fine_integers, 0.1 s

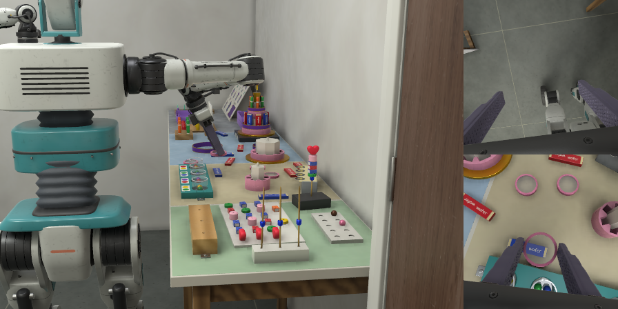R 404 -456 100, 6 -41 -91, -99 -13 0, 59. L 406 172 312, 0 0 -100, 0 -100 0, 128. Base. Camera -1486 -282 556, 96 -11 -24, -12 -99 0
40405,-45616,9953,21196,-18668,4639,5877,40599,17169,31160,31410,34,7,12800,0,0,0

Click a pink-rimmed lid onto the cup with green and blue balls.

38713,-40758,9545,20385,-19536,4381,5284,40605,17180,31164,31405,35,3,12800,-15,1,0
